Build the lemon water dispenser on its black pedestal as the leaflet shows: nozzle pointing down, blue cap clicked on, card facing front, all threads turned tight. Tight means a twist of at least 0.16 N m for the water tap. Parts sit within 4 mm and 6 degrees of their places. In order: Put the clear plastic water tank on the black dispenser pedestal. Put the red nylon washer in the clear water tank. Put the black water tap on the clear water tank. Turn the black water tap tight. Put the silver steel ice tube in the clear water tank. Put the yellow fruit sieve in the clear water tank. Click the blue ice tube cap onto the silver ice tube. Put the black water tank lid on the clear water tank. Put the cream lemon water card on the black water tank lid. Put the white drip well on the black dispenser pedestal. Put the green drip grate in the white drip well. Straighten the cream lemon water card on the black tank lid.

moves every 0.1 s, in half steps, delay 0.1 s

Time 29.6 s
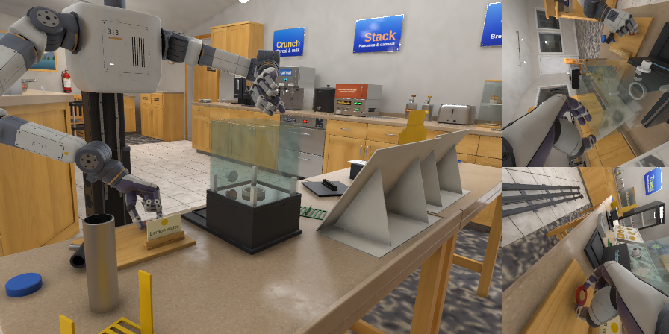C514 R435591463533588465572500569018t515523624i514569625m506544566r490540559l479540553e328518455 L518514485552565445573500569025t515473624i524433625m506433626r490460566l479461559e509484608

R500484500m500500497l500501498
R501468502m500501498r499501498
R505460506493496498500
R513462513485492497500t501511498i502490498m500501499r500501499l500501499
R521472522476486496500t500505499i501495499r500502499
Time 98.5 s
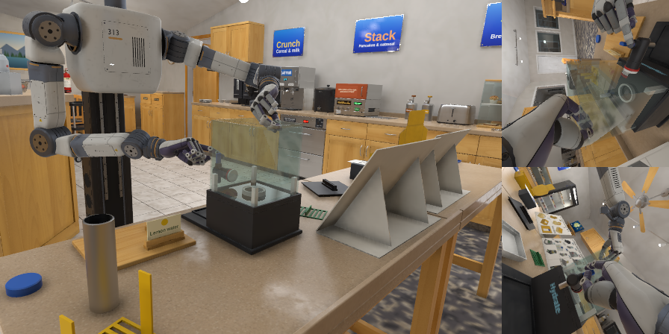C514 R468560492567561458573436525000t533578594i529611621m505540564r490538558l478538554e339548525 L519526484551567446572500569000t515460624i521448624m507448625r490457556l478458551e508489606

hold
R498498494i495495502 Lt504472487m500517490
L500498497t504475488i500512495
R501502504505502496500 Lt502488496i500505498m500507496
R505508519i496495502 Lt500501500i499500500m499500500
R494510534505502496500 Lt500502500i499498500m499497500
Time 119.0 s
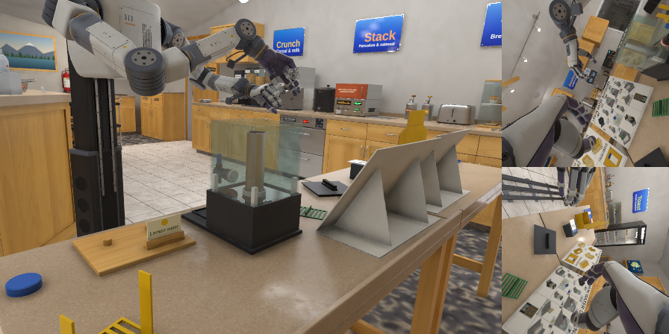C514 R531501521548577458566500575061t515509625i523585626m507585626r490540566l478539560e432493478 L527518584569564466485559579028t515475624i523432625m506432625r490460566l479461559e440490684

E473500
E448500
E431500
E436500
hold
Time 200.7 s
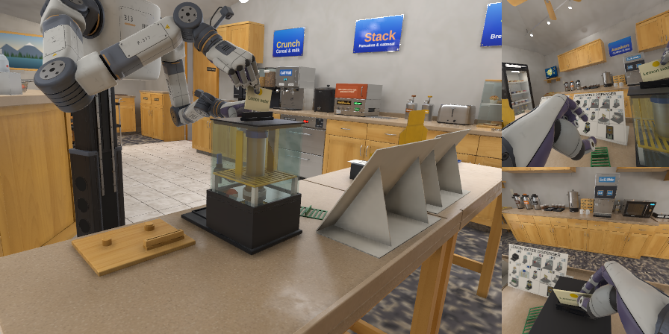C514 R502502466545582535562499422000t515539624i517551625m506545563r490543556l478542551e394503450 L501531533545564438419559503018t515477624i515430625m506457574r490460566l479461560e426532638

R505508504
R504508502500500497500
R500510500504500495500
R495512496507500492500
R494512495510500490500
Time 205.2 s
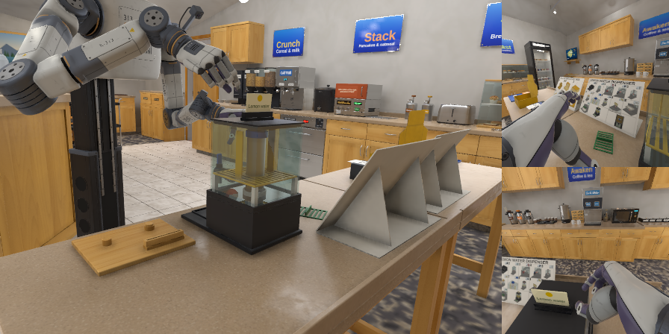C514 R485503453560577523552485416012t515528624i515566625m506544575r490540566l479539560e368506446 L503541534547570446412539473096t515529612i521375611m504374612r487373608l471380590e421536626

R432558467474524492500 L506548505493466520500i500499500e531502474
R432558467474524492500 L505552504493466520500e531500474
R433558468473524491500 L505556504493466520500e532498473
R433558468471524492500 L505562504493466520500e535498470
R434558467472524493500 L506568505495466519500e537498469
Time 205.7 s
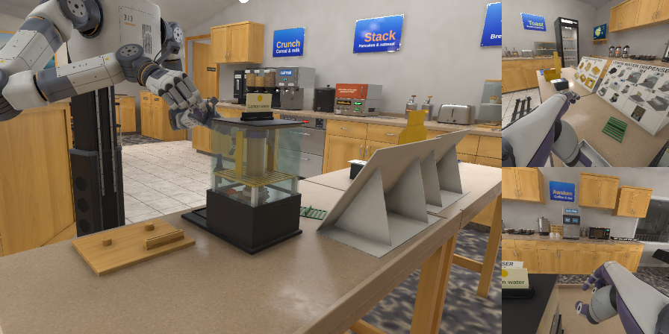C514 R468517444567574492531462413011t515528624i515566625m506543574r490540566l479539560e346511454 L504554536549575456419520445096t515532610i521374611m504374612r487373608l471380590e429536619

R438556469475522494500 L508574504495466519500e534496466
R443552471477520493500 L508582504495464519500e519496455
R453542475481518495500 L508582504496464518500e501498449
R463534481484514495500 L505580504498468517500
R476522488489510496500 L505570504498472514500
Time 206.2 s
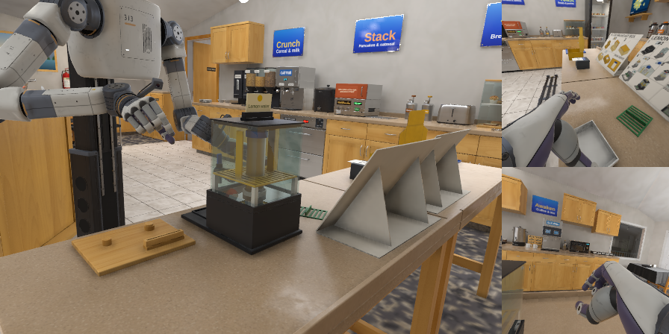C514 R454529436567566466514444418011t515528624i515566625m506543574r490540566l479539560e334515464 L506574538549581467438505422096t515532610i521374611m504374612r487373608l471380590e433535608

R489510496 L504556505499478511500
R499502498 L502536503499486508500
L503516500
hold
hold
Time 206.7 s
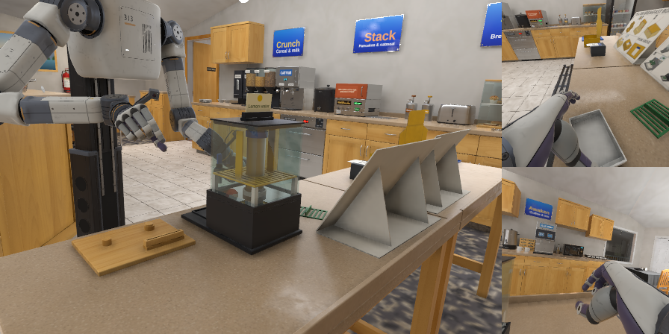C514 R451531434567564462511441420011t515528624i515566625m506543574r490540566l479539560e333516466 L507584538547584472449500414096t515532610i521374611m504374612r487373608l471380589e432535602

hold
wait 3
L502516499
L502530496
L502540493
L502540493
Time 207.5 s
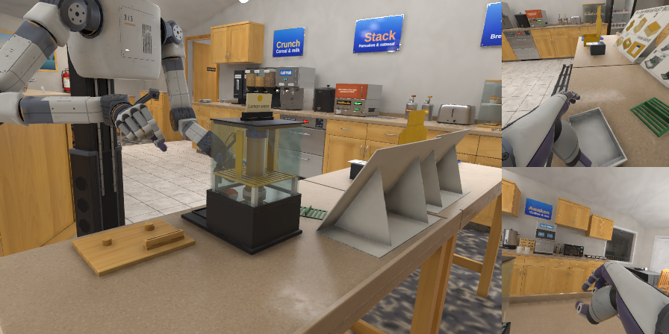C514 R451531435567564462511441420011t515528624i515566625m506543574r490540566l479539560e333516465 L507588538547584473449500414096t515532610i521374611m504374612r487373608l471380589e432534600

L503536498
L504526499
L503514500
L502506499
hold
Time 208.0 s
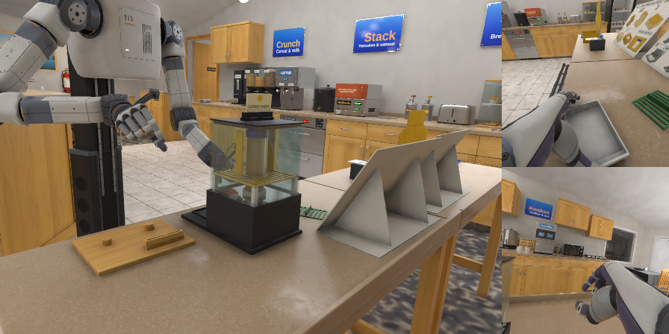C514 R451531435567564462511441420011t515528624i515566625m506543574r490540566l479539560e334516465 L508595537547584472449500414096t515532610i521374611m504374612r487373608l471380589e433534598

hold
hold
Lt500494506i500513510m500512509r500512509l501512510
Lt500489508
Lt500489507i500516510m500513509r500513509l501512510
Lt500499501i500511505m500512506r500515508l500505504
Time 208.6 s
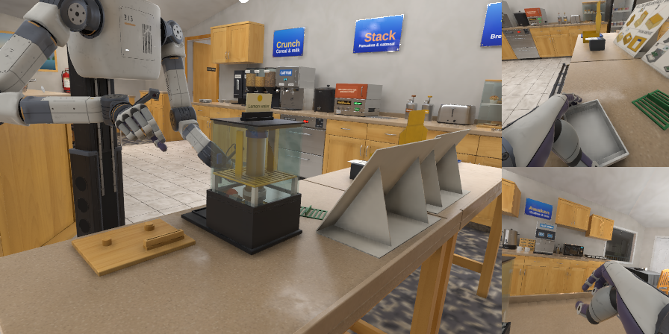C514 R451531435567564462511441420011t515528624i515566625m506543574r490540566l479539560e333516465 L508595537547584473449501414096t515525616i521385620m504384620r488380614l472393600e433534598

Lt500504496i500507502m500500499r499512506l500501501
Lt500500499i499505502
Lt500496502i500502501m500499499l499500500
Lt500492504i500504502m500503501r498510504l500502501
Lm500504502
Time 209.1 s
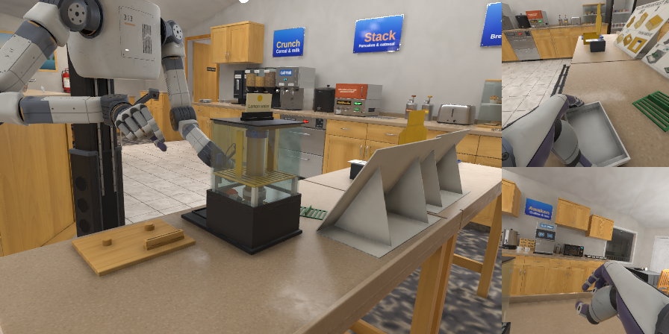C514 R451531435567564462511441420011t515528624i515566625m506543574r490540566l479539560e333516465 L508594537547584474449502414096t515525616i521390622m504388622r489384618l472396602e433534597

Lt500493503i500508503m500504502r498511503l500502501
L499506498496500501500t499494502i500509504r498503501
Lt498494502i499510504m500504501l500501501
Lt498493502i499511504r498501500
L499504498t498492503i499512504m500505501
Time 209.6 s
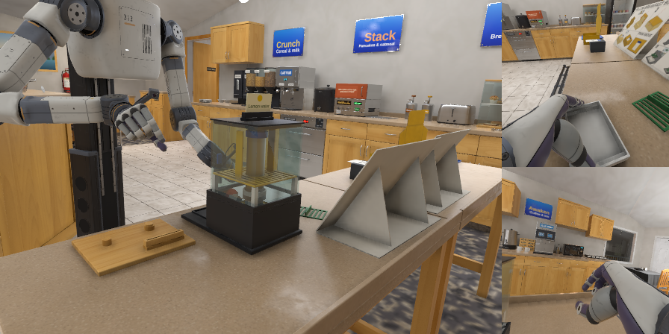C514 R451531435567564462511441420011t515528624i515566625m506543574r490540566l479539560e333516465 L508594537548584474449502414096t516521618i522389622m504390623r489385618l472398603e433534597

L499492498t499491503
L496476498e501502514
L484462502498500501500t499489503i499514505m501507502r499500500
L464458510501498502500
L437466520504494502500t498488503i499516505m501508501
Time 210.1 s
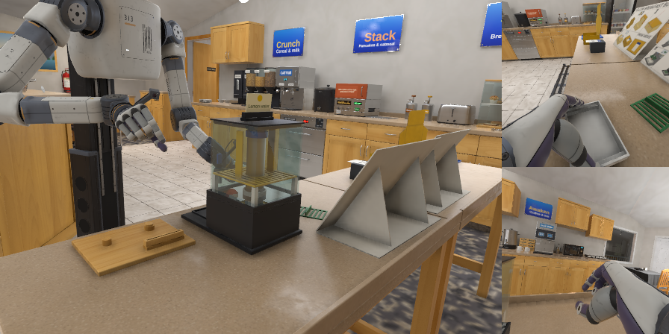C514 R452531434567564462511441420011t515528624i515566625m506543574r490540566l479539560e333516465 L506589537547584473449501414096t516519619i521388622m504389623r487385617l472398604e431535601

L417474526506492501500
L411482525507492500500t497487503m501509501r501501500
L419484522507492500500e453506521
L433488518506494501500e465504517
L451492515503496500500
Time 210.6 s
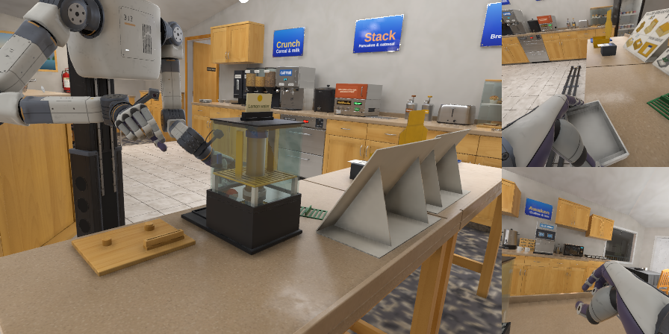C514 R451531434567564462511441420011t515528624i515566625m506543574r490540566l479539560e333516465 L486583544548586480454505411096t516519619i521388622m504389623r488385617l472398604e419537606

L473496508t497489503i499517506m501510502r500500499l500501501
hold
L500498500500498500500
hold
hold
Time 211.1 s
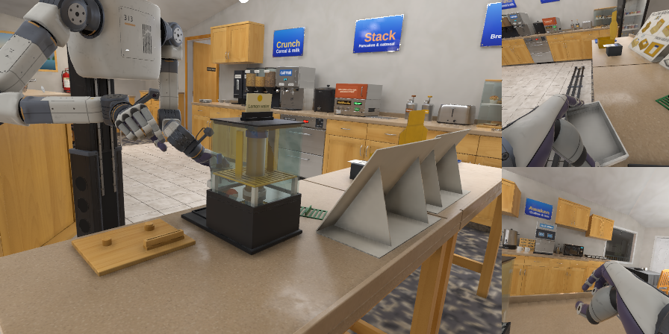C514 R451531435567564462511441420011t515528624i515566625m506543574r490540566l479539560e333516465 L481582545548586482456505410096t515520619i522389622m504389623r488385616l472399604e416537607

B500500496
L500500500 B500500484
B500500466
B500500450
B500500439
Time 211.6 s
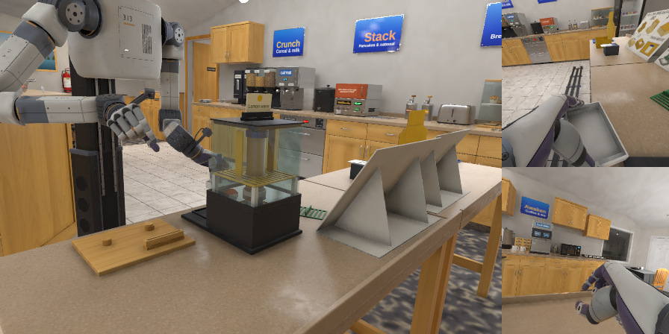C514 R443531430564564458506441419011t515528624i515566625m506543574r490540566l479539560e325516469 L480583539547586479451505413096t515520619i522389622m504389623r488385616l472399604e420537603

Lt498489503i498515505l501501501 B500500433
B500500432
B500500437
B500500448
B500500462
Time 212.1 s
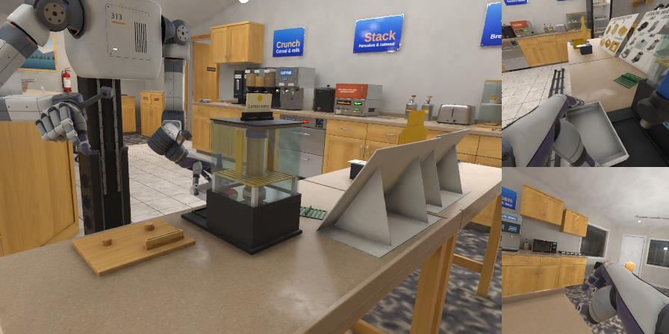C514 R408531418553564444487441420011t515528624i515566625m506543574r490540566l479539560e303516483 L469582515541586469432506427096t515520619i522389622m504389623r488385616l472401605e426537592

B500500480
hold
Lt499490502m501510502
hold
hold
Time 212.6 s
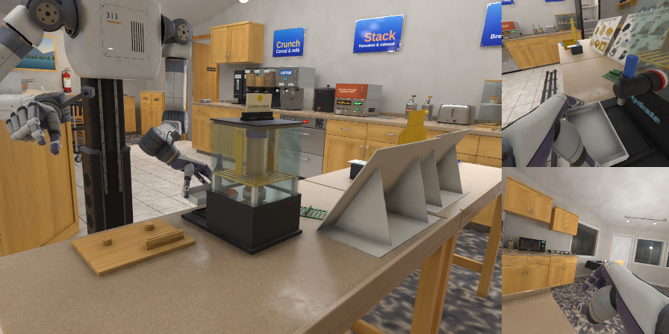C514 R400531416550564441483441421011t515528624i515566625m506543574r490540566l479539560e300516486 L466583510539586466428505431096t515520619i522389622m504389624r488385616l472401605e427537591

hold
L515504484
L530510467
L543514454e543494454
L544516452501500503500e553492451
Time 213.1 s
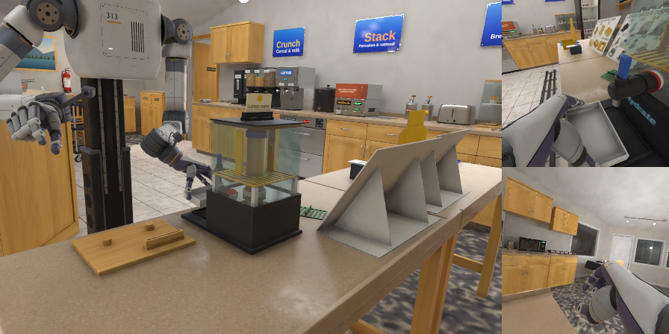C514 R400531416550564441483441421011t515528624i515566625m506543574r490540566l479539560e300516486 L470584506539586466428505431096t515520619i522389622m504389624r488385616l472401605e431536585

L541514457e541490455
L530512467e530490464
L516506482
hold
hold
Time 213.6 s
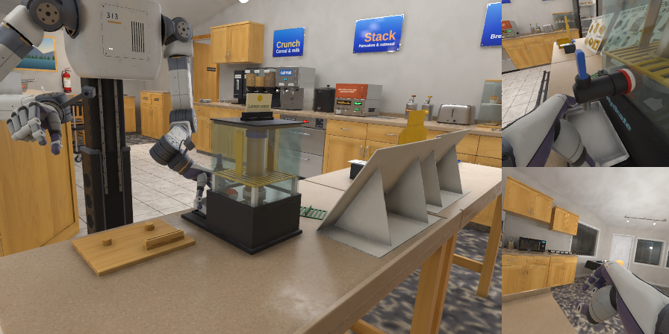C514 R400531416550564441483441421011t515528624i515566625m506543574r490540566l479539560e300516486 L478587498538586467428505431096t515520619i522389622m504389624r488385616l472401605e438534577

hold
Lt498491502i497514505l500501500
hold
hold
L501500503493500493500t498491502l500498499
L500502504485498486500
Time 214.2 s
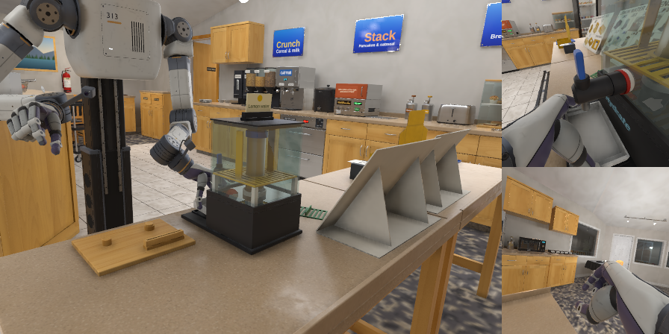C514 R400531416550564441483441421011t515528624i515566625m506543574r490540566l479539560e300516486 L478587498538586466428505431096t515520619i521389622m504390624r488385616l472403606e437534578

L497502505489498488500
hold
L500498500498500499500
hold
hold
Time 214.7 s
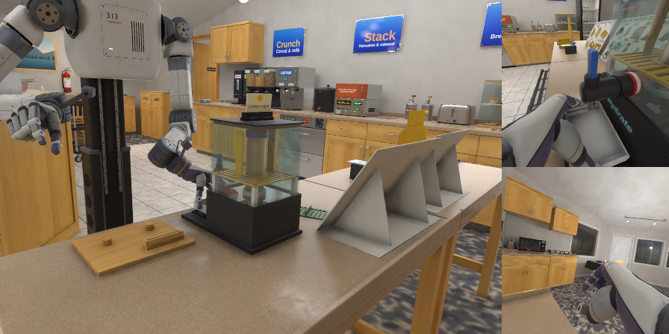C514 R400531416550564441483441421011t515528624i515566625m506543574r490540566l479539560e300516486 L478587498544581461429505430096t515520618i521389622m504390624r488385616l471402606e437535579

hold
hold
L502502501503500502500
L502504504510498506500
L504506505514498509500i498512504l501499499
L503506502
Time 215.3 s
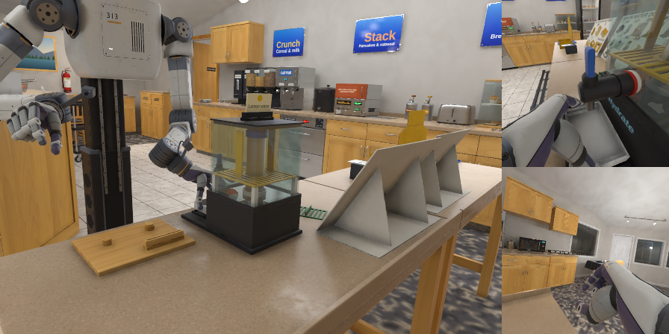C514 R400531416550564441483441421011t515528624i515566625m506543574r490540566l479539560e300516486 L478588499541584466429506430096t515520618i521389622m504390624r488385616l472402606e437535578

L502506501
L499506497
L499504494
L498502492e511496490
L500502493e516496494
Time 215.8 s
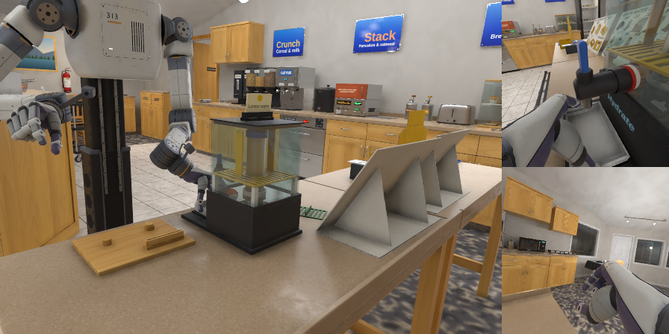C514 R400531416550564441483441421011t515528624i515566625m506543574r490540566l479539560e300516486 L478589498541585467429506430096t515521618i521390622m504390624r488385616l472403606e437534576

L501504498497500501500e517498499
L500506500e514500504
L502506501494500501500e508500505
L502506501496500500500
L501508503496500500500
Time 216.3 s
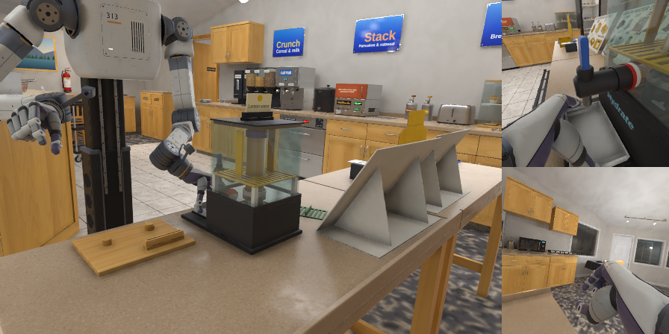C514 R400531416550564441482441421011t515528624i515566625m506543574r490540566l479539560e300516486 L478590498541584464430504429096t515521618i521389622m504390624r488385616l472403606e440534577

L501510503496500500500
hold
L503498499502500501500
hold
hold
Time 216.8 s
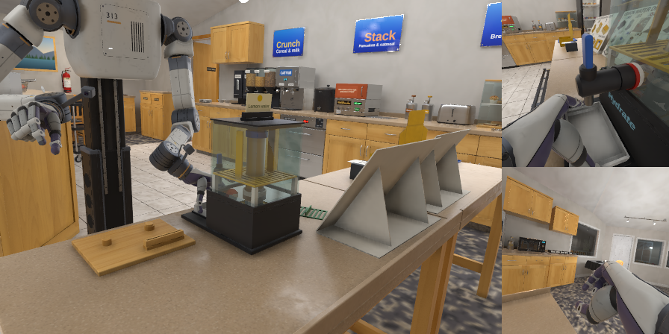C514 R400531416550564441483441421011t515528624i515566625m506543574r490540566l479539560e300516486 L478590498541584465430504429096t515521618i521390622m504390624r488385616l472403606e440534577

hold
hold
hold
L501502498t500495502i499505502m501505501
Lt500499500i500499500m500500501l500499500
Lt500502499i500497499m500498499r500498498l500498499
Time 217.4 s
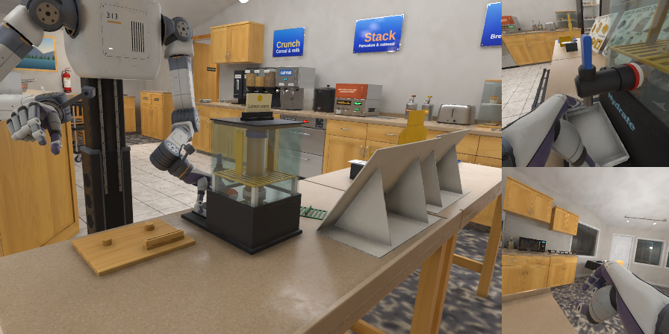C514 R400531416550564441483441421011t515528624i515566625m506543574r490540566l479539560e300516486 L478590498541584464430504429096t515521618i521389622m504390624r488385616l472403606e440534577

Lt500504497i500496497m500496497r500495497l500497498
Lt502509495i500489493m500489492r500492494l500490494
Lt499508494i500489492m500491492r500495497l498480485
Lt499501499i500495496m500495496r500500501l500480485
Lt499496501i500501499l501490492
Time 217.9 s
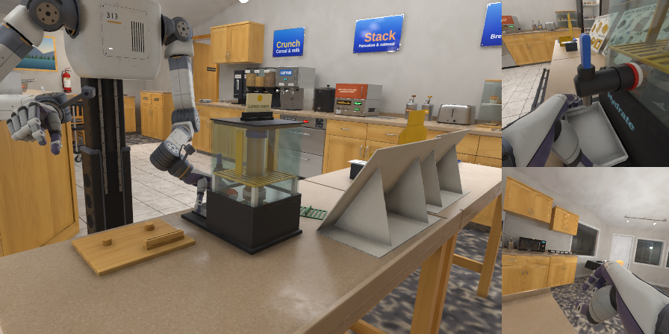C514 R400531416550564441483441421011t515528624i515566625m506543574r490540566l479539560e300516486 L479590498541584464430504429096t516530613i521379616m504380617r488378611l471391599e440534577

Lt500496502i500502501l501499500
hold
hold
L492488509
L483474520
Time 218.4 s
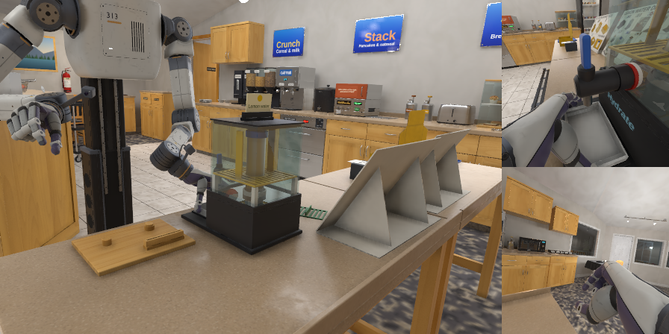C514 R400531416550564441483441421011t515528624i515566625m506543574r490540566l479539560e300516486 L478590498541584464430504429096t515526614i521380615m504379617r488380613l472384593e440534578

L470468533
L460470544
L453476551
L451478552e485506554
L457482546e489504547
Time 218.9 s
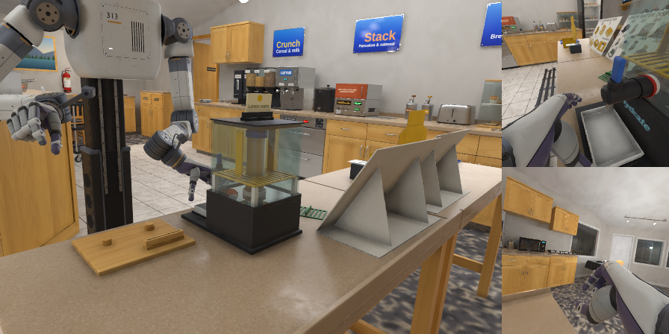C514 R400531416550564441483441421011t515528624i515566625m506543574r490540566l479539560e300516486 L469583508541584464430504429096t515526614i521380615m504379617r488380613l472384593e436536590

L466484538
L481492523500500500500
hold
hold
hold
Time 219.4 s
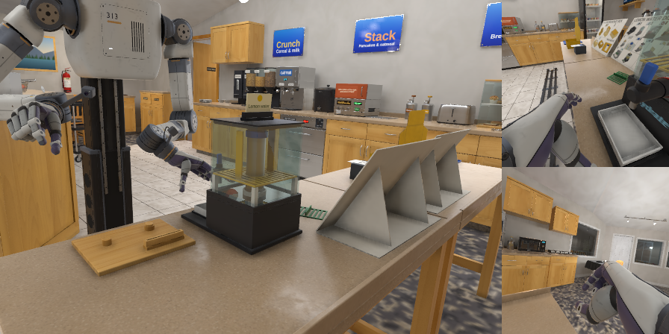C514 R400531416550564441483441421011t515528624i515566625m506543574r490540566l479539560e300516486 L463580515541584464429504429096t515526614i521380615m504379617r488380613l472384593e434537595

hold
hold
Lt500499502i499502502m500508502r500501500
Lt502495504i497507505m500532502r499519504l500507505
Lt502491506i495511507m501565481r500562493l503540513
Lt500488506i495512506m502563461r502574467l506569494
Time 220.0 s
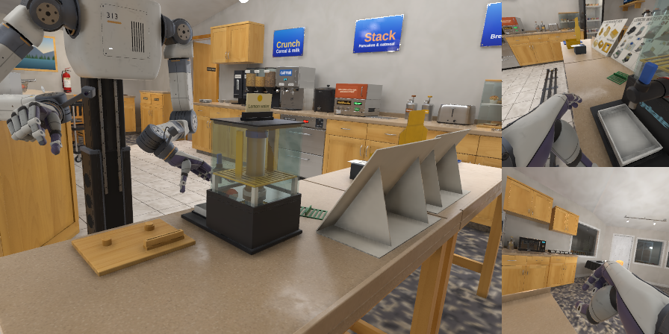C514 R400531416550564441483441421011t515528624i515566625m506543574r490540566l479539560e300516486 L463580515541584464430504429096t516523617i519384619m504403619r487393617l472390598e434537595

Lt500491505m502538462r503552451l506565463
Lt499494503r502519466l504533455
Lm500502493r501503487l501506472
Lm500501495r500500498l501500493
L503500499500502500500t500495501i500506502r500500495l501499497
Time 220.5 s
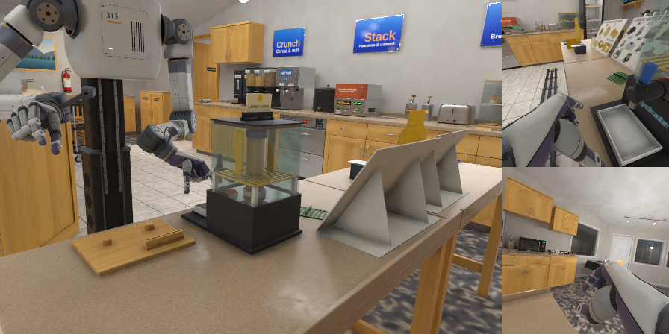C514 R400531416550564441483441421011t515528624i515566625m506543574r490540566l479539560e300516486 L463580515541584464430504429072t515512623i515394623m506455578r490460571l478461562e434537595

L521500501500508500500t500487501i500512502
L543500504500516500500t500485501i500516501
L571500505499526502500t500487500i500512500
L587500505499532502500t500488500i500510500e579482550
L600500507499536502500t500487500i500512500
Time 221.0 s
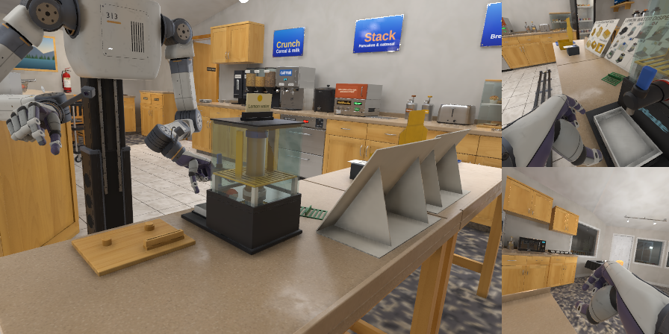C514 R400531416550564441483441421011t515528624i515566625m506543574r490540566l479539560e300516486 L473580515535584459421503439046t515495624i515412625m506456575r490460566l479461560e445535602

L604500507499540502500t500487500i500512500
L606500505499540502500t500489500i500511500
L607500507497540501500t500491500i500507500e588454551
L608500505497540501500t500494500i500505500e590446545
L608500505499540502500t500498500i500505500
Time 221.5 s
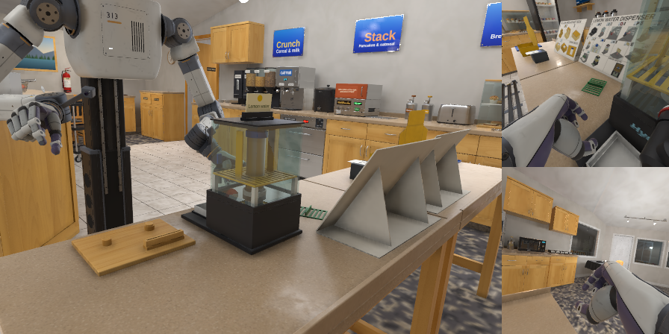C514 R400531416550564441483441421011t515528624i515566625m506543574r490540566l479539560e300516486 L496581516520584449406502466022t515479625i515427626m506456574r490460566l479461560e463527613

L608500505499540502500
L608500505499540502500t500493498i500509498m500500498r500499498l500500499
L608500505499540502500t500496499i500504499m500500499r500500499
L607502504499540502500t499500500i500499500m500500501l500501500e569438499
L608504505499540502500t500503501m500500501r500500501l500500501e572434484
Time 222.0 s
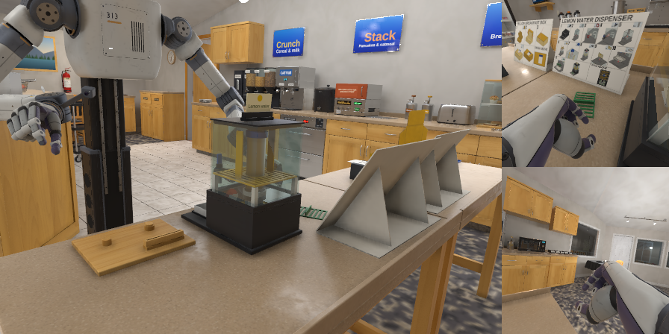C514 R400531416550564441483441421011t515528624i515566625m506543574r490540566l479539560e300516486 L526581516498583445400501504011t515472623i516435625m506456573r490460565l479461559e485510619

L606506505499540502500e571432467
L587508505499532502500e560440458
L566508504500524500500
L549512501500518500500
L549512501500516500500
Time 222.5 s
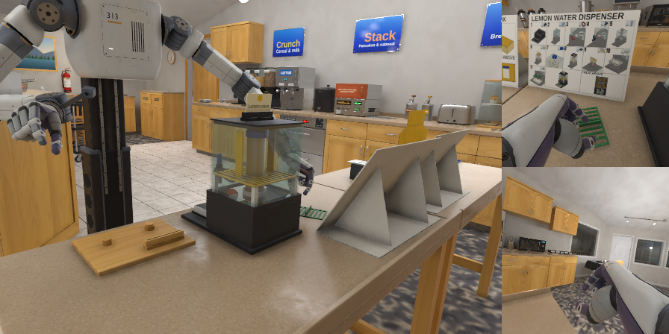C514 R400531416550564441483441421011t515528624i515566625m506543574r490540566l479539560e300516486 L546582517482583447405500532015t515475624i516432625m506456574r490460566l479461560e500496609

L548516502500516500500
L541510502500514500500
L521504501
hold
hold
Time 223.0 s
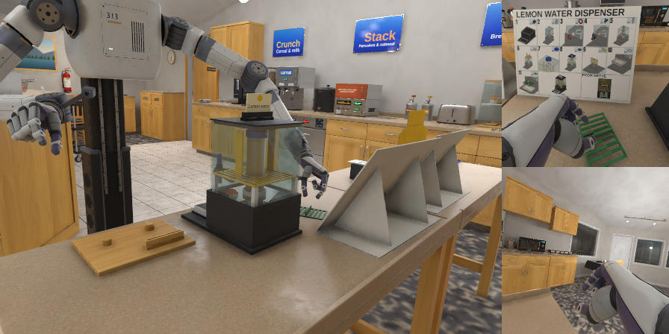C514 R400531416550564441483441421011t515528624i515566625m506543574r490540566l479539560e300516486 L555585517476582448409500541015t515475624i516432625m506456574r490460566l479461560e504489595

L499502502501500498500
hold
L500502500
hold
hold
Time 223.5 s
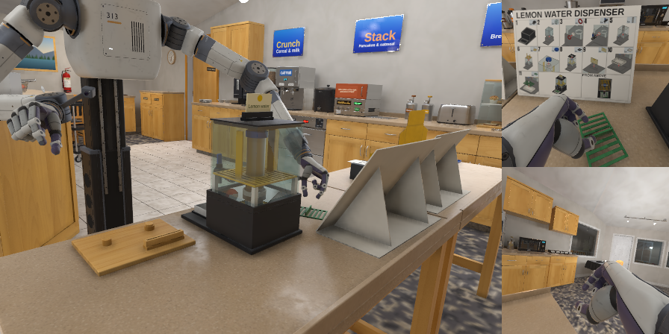C514 R400531416550564441483441421011t515528624i515566625m506543574r490540566l479539560e300516486 L555585518477583449409500541015t515475624i516432625m506456574r490460566l479461560e504489596

hold
L497522498
L494544494500498500500
L492552490
L495544492
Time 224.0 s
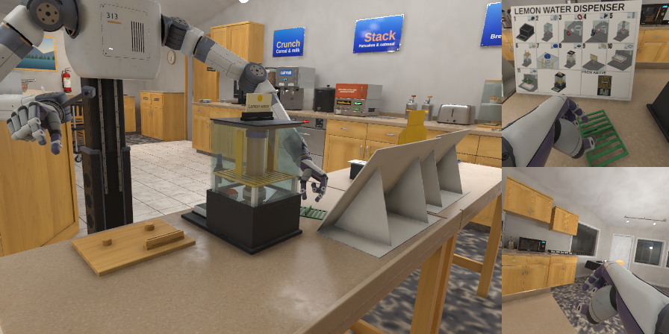C514 R400531416550564441483441421011t515528624i515566625m506543574r490540566l479539560e300516486 L554590517477582448409500541015t515475624i516432625m506456574r490460566l479461560e501495591

L498526496
hold
Lt499500500
hold
hold
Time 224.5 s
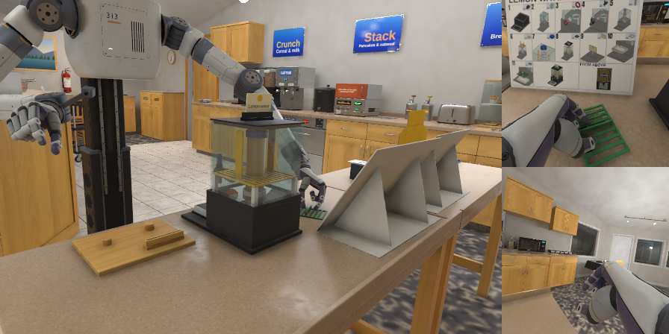C514 R400531416550564441483441421011t515528624i515566625m506543574r490540566l479539560e300516486 L554594516477582448409500541015t516475624i516432625m506456574r490460566l479461560e499498588

Lt499495500i499504500
hold
Li500504500
Lt500496500i501505500
Lt500496500
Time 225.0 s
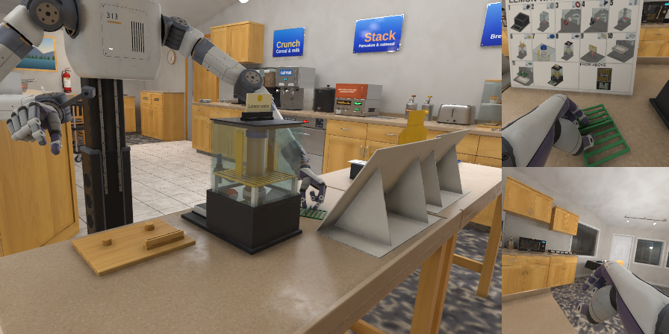C514 R400531416550564441483441421011t515528624i515566625m506543574r490540566l479539560e300516486 L554595516477583448409500540007t515469624i515437625m506456574r490460566l479461560e499498588

Lt500496500i500505500
Lt500496500i499499500
Lt500496500
Lt500495500
Lt500495500i500498500
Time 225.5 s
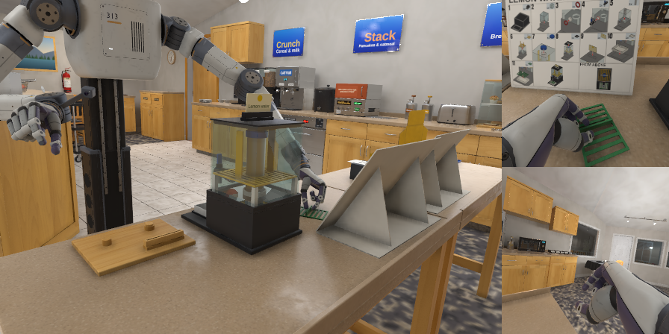C514 R400531416550564441483441421011t515528624i515566625m506543574r490540566l479539560e300516486 L554595516477583448409500540001t515463625i515439625m506456574r490460566l479461560e499498588

Lt500498500i500501500
Lt501489496i502512497m500500499r500500498l500500499
Lt502479490i504523491m500500497r500500497l500500497
Lt504470485i506530486r500500497l501500497
Lm500500497r500500497
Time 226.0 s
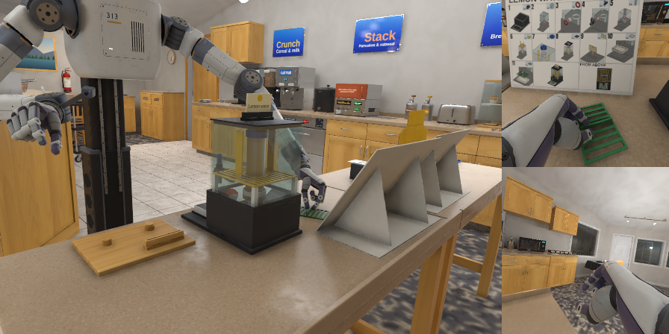C514 R400531416550564441483441421011t515528624i515566625m506543574r490540566l479539560e300516486 L554594516477582448409500540000t515461624i516441625m506456572r490460564l479461557e499498588

Li505527487m500500497r500500497l501499498
Lt504469484m500500497r500500497l501500498
Lm500500497r500500497l500500498
Lm500500497r500500497l500500498
L500502500
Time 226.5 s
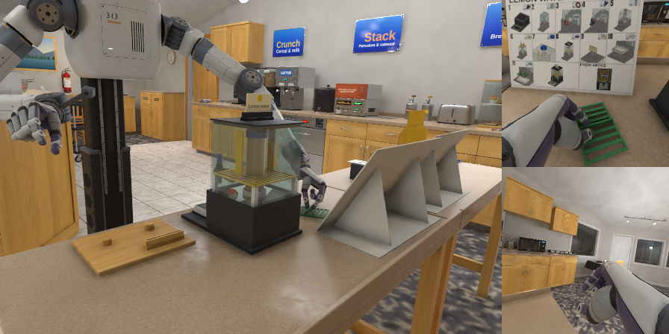C514 R400531416550564441483441421011t515528624i515566625m506543574r490540566l479539560e300516486 L554594516477582448408500540000t516461624i517442625m506456567r490460559l479460554e499497588

L500488500m500500497r500499498l500499498
L497474501
L485466505500496500500
L467466507499492502500t506472486i503522490m500499498r499499499l500499499
L454470509499488502500
